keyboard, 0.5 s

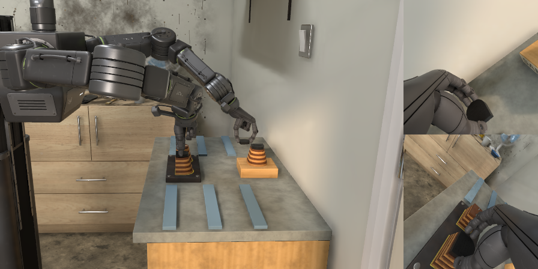R -55 339 1051, 0 100 0, -5 0 100, 37, tips 13 13 105, 20 63 105, 6 63 106, -8 34 50, -18 33 45. L 155 366 1253, 1 100 0, -98 1 -19, 30, tips 13 -15 105, 20 -58 106, 5 -58 106, -9 -36 47, -18 -35 43. Base. Camera 423, 0 27 96, 100 -2 0

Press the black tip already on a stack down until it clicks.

R> d7 r18 s55 z23 thumb 0 -9 0 index 0 11 0 middle 0 11 -1 ring 0 0 3 little 0 -1 3 L> a96 r30 s49 e3 x15
